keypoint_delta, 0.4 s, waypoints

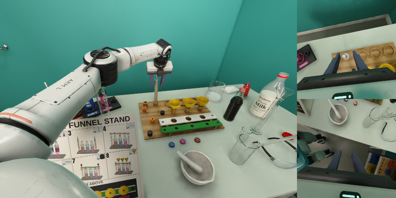R 334 331 49, -6 98 19, 95 0 31, 42. L 48 361 674, -5 91 42, 99 0 12, 52. Base. Head 36 35. Camera 528, 0 57 82, 100 0 0

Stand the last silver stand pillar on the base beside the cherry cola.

L500500500460501495540501505 B500500500
